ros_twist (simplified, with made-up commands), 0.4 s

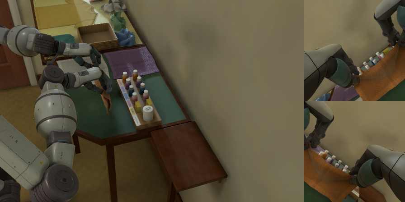R 581 -23 168, 50 0 -86, 86 14 50, 0, tips 22 43 155, 31 63 155, 5 62 155. L 580 155 165, 50 -1 -86, -85 14 -50, 0, tips 22 -43 154, 30 -63 155, 6 -62 154. Base. Camera 379 -1128 1134, 26 68 -68, 94 -33 3

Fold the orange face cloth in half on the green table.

right_twist: {linear: {x: 0.011, y: -0.001, z: -0.005}, angular: {x: 0.00, y: 0.00, z: 0.00}}
right_gripper: {position: 0.000}
right_thumb: {thumb_x: 0.000, thumb_y: 0.000, thumb_z: 0.000}
right_index: {index_x: 0.000, index_y: 0.000, index_z: 0.000}
right_middle: {middle_x: 0.000, middle_y: 0.000, middle_z: 0.000}
left_twist: {linear: {x: 0.010, y: 0.000, z: -0.005}, angular: {x: 0.00, y: 0.00, z: 0.00}}
left_gripper: {position: 0.000}
left_thumb: {thumb_x: 0.000, thumb_y: 0.000, thumb_z: 0.000}
left_index: {index_x: 0.000, index_y: 0.000, index_z: 0.000}
left_middle: {middle_x: 0.000, middle_y: 0.000, middle_z: 0.000}
cmd_vel: {linear: {x: 0.000, y: 0.000}, angular: {z: 0.000}}
